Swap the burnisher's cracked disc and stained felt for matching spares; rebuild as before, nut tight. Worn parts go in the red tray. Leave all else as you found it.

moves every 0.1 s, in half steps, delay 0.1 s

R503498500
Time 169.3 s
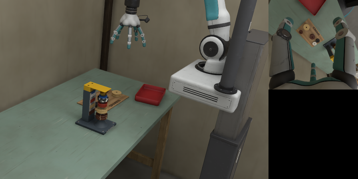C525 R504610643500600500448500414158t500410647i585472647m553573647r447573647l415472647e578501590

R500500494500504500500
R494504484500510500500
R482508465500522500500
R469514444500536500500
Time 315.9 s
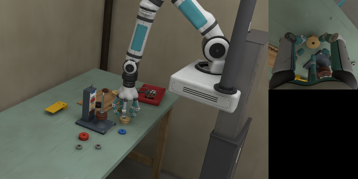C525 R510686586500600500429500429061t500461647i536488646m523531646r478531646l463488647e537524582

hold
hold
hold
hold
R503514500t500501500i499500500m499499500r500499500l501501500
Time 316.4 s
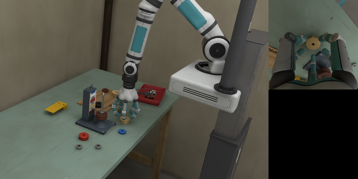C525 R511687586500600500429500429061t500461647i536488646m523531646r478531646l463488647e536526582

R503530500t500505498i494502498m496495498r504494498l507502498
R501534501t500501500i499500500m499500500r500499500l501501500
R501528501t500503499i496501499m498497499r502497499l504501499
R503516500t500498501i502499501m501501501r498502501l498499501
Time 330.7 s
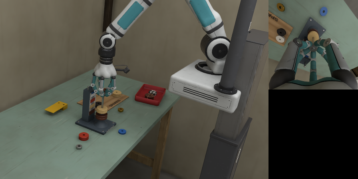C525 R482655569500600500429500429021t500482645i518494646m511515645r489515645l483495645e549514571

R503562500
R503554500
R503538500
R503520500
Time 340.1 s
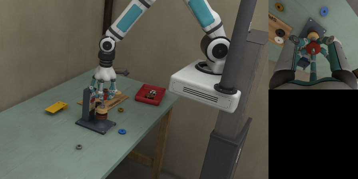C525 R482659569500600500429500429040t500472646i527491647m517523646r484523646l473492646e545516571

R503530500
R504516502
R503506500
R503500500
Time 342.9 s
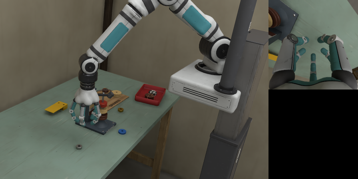C525 R467671529501600500430501429051t500466647i532490647m520527647r480527647l468490647e534531552

R485572457
R492568470
R497548484
R500528494
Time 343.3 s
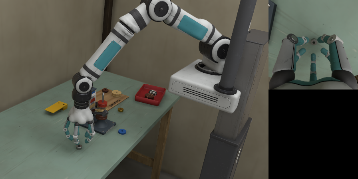C525 R464687520501600500430501429051t500466647i532490647m520527647r480527647l468490647e527546545

R503512500
R503502500500500503500
hold
hold
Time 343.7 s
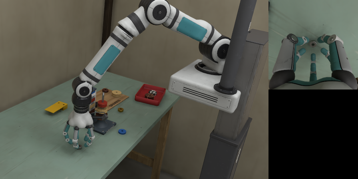C525 R464689520500600500430500429051t500466647i532490647m520527647r480527647l468490647e525549544

hold
R501510501t500502500i497501500m499498500r501498500l502500500
R500524503t500505500i494502500m497495500r503495500l505501500
R501526501t500505500
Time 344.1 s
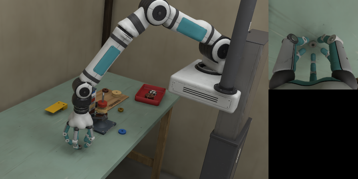C525 R464691520500600500430500429050t500467647i531490647m519527647r481527647l468490647e525549544

R503522500t500505500i494502500m497495500r503495500l505502500
R503510500t500505500i496501500m497496500r504496500l506502500
Rt500503499i495501498m497496498r503496498l505502498
Rt500507497i489503495m493491495r507491495l511503495
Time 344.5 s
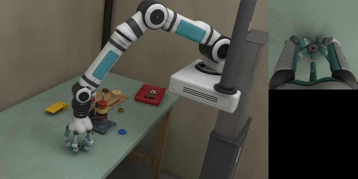C525 R464695520500600500430500429035t500474647i524492647m515520647r485521647l475492647e524553543

Rt500512495i483506492m489486492r510486492l516505492
Rt500500501i501500501m500501501r499501501l499500501
R503498500500502500500t500497502i506498503m504506503r496505503l494498503
R503498500500504500500t500497501i500500501m501502501r499501501l499500501
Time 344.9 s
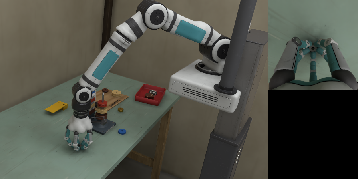C525 R464695520500600500429500429024t500479645i519494645m511515644r488516644l480493645e524553543

R503498500500506500500t500504498i493502497m496495497r504494497l507502497
R501498501500506500500t500507497i489504495m493491495r507491495l511504495
R501498501500506500500t500501502i500500502m501501502r500501502l499500502
R503496500500506500500t500497502i502499501r498503502l497500502
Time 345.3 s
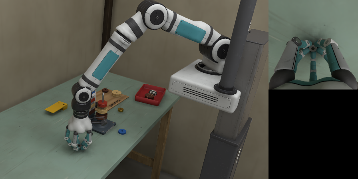C525 R464696520500600500427500432021t500480645i517494645m510514644r489515644l482494644e524553543

R503496500499506501500t500500499i497501499m500499500r501498500l502501499
R503496500t500504497i492503495m496494496r504493496l508503496
R501484501500502500500t500508497i489504495m493491495r507490495l511503495
R501468501
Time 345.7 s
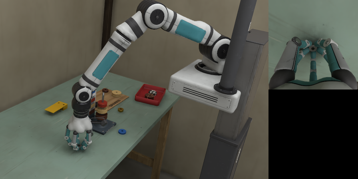C525 R464695520500600500424500435022t500480645i517495645m511514644r489515645l481494645e524553543

R505444506i490503496m496494497
R509424516r505493496l509504495
R515416532500498500500t500506497i490502495
R521416548500496500500
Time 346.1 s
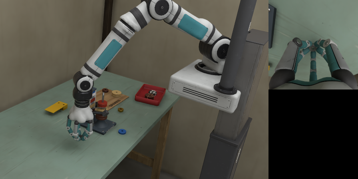C525 R464682522500600500424500435020t500481646i517495646m510514645r489515645l482494645e527544545

R525420561500496500500
R526422565501496499500
R528424564501494499500
R528424564
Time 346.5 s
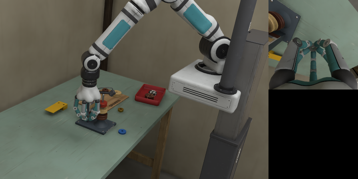C525 R470663537500600500427500432020t500481645i517495646m510514645r490515645l482494645e538525556

R527426567500496500500
R527430570500496500500
R531442577501496499500
R535458581
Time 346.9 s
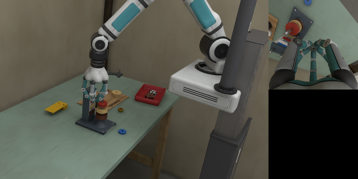C525 R475649550499600500429499430020t500481645i517495646m510514645r490515645l482494645e546516563

R534480580
R529496571
R520508549
R513512526
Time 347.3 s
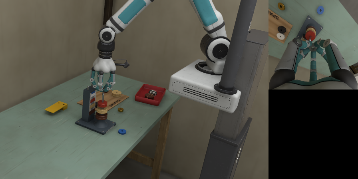C525 R481646567500600500429500429020t500481645i517495646m510514645r490515645l482494645e553511570

R507508510
hold
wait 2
R503498500i489502494m496495497r504492496
hold
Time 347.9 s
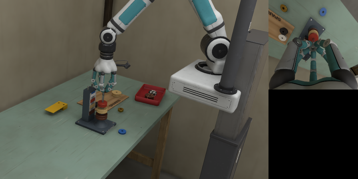C525 R482648569500600500429500429020t500481645i517495646m510514645r490515645l482494645e552511571

hold
R503500500
R504502499
R503504497
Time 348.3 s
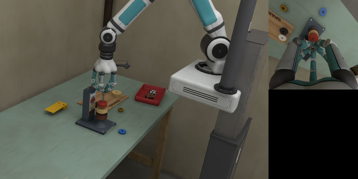C525 R482648569500600500429500429020t500481645i516495645m510514645r489515646l482494645e552511571

R503506500
R501506501
R503506500
hold
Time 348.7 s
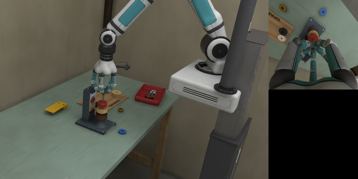C525 R482650569500600500429500429020t500481645i516495645m510514645r489515646l482494645e551512571

hold
hold
R503510503
R501526501
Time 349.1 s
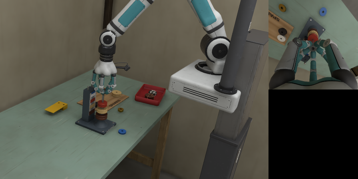C525 R482650568500600500429500429020t500481645i516495645m510514645r489515646l482494645e551512571

R503542500
R503550500
R503538500
R503520500
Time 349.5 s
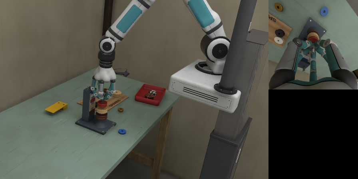C525 R482659569500600500429501429020t500481645i516495645m510514645r489515646l481494645e545516571

R503506500
hold
R501498501
hold
Rt500505497i492502496m498496498r503494497l507503497
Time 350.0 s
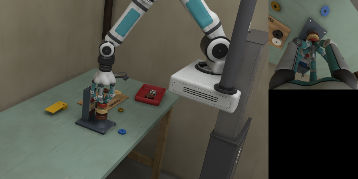C525 R482662569500600500429500429021t500481645i516495645m510514645r489515646l481494645e543518571

Rt500502499i497501499m499499500r501498499l502501499
R503498500499504501500t500499500i501500500m500501500r500501500l499500500
R503498500499506501500
R503496500500506500500t500499500m501501500r499501500l499500500
R503486500t500499500i501499500
R503468500t500497500i503499500m502502500r498502500l497499500
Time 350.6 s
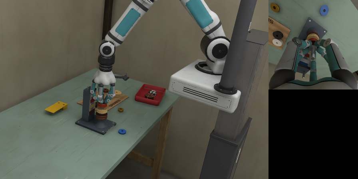C525 R482662569500600500427500432024t500479646i518495646m511515645r488517646l480494646e543518571

R504440502t500493500i509497500m504506500r496506500l493498500
R503418506t500489501i512496501m507510501r493509501l490496501
R493416528500504500500t500487501i514495501m508512502r492511501l488496501
R481430554500510500500i511496501m507510502r493509501l490497501
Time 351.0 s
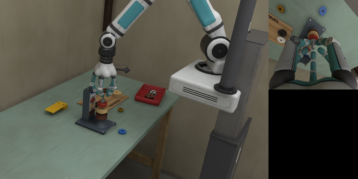C525 R482650569500600500427500432036t500473646i525492646m514520645r485521646l474492646e551512571

R470462580500516500500t500494500m505506500
R465494593500518500500i503499500m503503500r498503500l497499500
R468528590500520500500
R473554581500520500500
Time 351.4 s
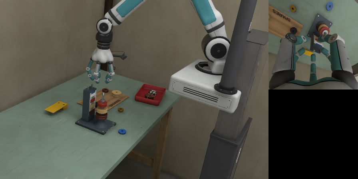C525 R475641585500600500420499440057t500463646i535489647m521529646r478530647l465489647e552511578

R475570574501518499500
R475574571503518500500
R475574571501518501500
R478574571500518503500
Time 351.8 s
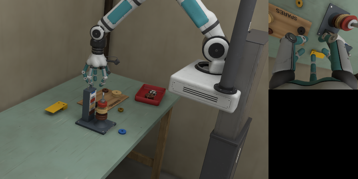C525 R469656601501600500412501452058t500463646i535489647m522530647r478530647l465489647e540522586

R476576569501518501500
R478578565501516501500
R483580550501512501500
R491576532501508501500
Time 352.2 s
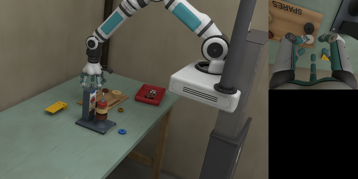C525 R463673617501600500407500464058t500463646i535489647m522530647r478530647l465489647e530537596

R496556517501504501500
R500534506
R503514500
hold
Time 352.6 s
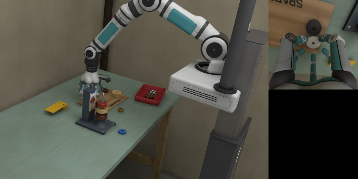C525 R461686621500600500405500468058t500463646i535489647m522530647r478530647l465489647e525547599

hold
hold
hold
R501512501
R501526501
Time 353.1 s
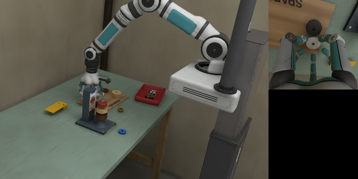C525 R461687621500600500405500468058t500463646i535489647m522530647r478530647l465489647e525547599

R503530500
R503524500
R503512500
hold
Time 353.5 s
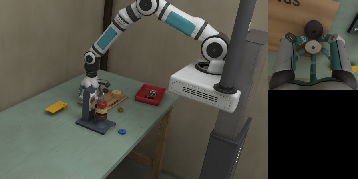C525 R461693621500600500405500468058t500463646i535489647m522530647r478530647l465489647e523552600

R503498500
hold
Rt500501500i498501500m499499500r501498500l502500500
Rt500505500i495502500m497496500r503495500l505502500
R503498500500496500500t500508500i492503500m495493500r505493500l508503500
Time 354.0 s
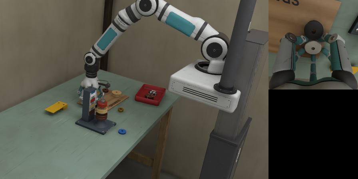C525 R461693621500600500405500468057t500463646i534489647m522529647r479530647l466489647e523552600

R503498500500494500500t500510500i495502500m497496500r503495500l505502500
R501498501500494500500t500505500i498500500m497496500r503495500l502500500
R501498501499494501500t500502499i495501498m497497498r503496498l505501498
R503498500499494501500t500504497i490502496m494492496r506492496l510502496
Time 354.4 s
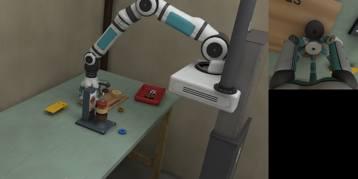C525 R461693621500600500407500464047t500469647i531491647m519526647r481526648l469490647e523552600

R504498502500496500500t500506497i489503496m494491496r507491495l511503496
R503494500500496500500i490503496m495492496r506492496l510503496
R503474500
R503450500500498500500m495493497r505494497
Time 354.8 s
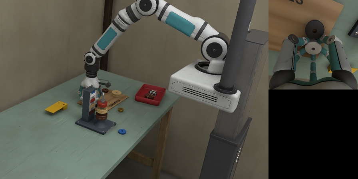C525 R461693621500600500408500461045t500469646i529491646m518525646r482524646l471491647e523552600

R504426496i492503497
R508410488500498500500
R513404475500496500500
R516408461500492500500
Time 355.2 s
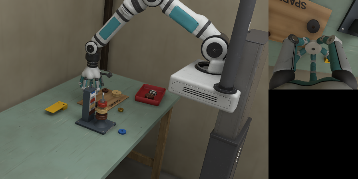C525 R462676619500600500409500460045t500469646i529491646m518525646r483524646l471491646e528541598

R521414449500490500500
R526420442499488499500
R528422438499488499500
R528424435500488500500
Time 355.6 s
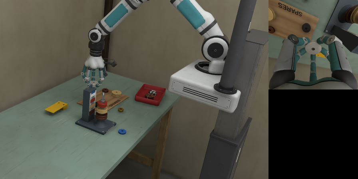C525 R467658608500600500412500452045t500469646i528491646m518525646r483524646l471491646e537526590

R528424435500488500500
R529426436499488499500
R529430434499486499500
R531444427499484499500
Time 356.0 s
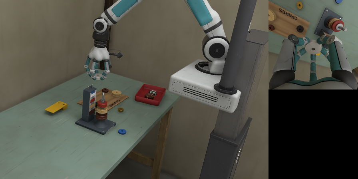C525 R472641593500600500417500444045t500469646i528491646m518525646r483524646l471491646e548514582

R533480420499482499500
R534516418499480499500
R531538430500482500500
R524546443499486501500
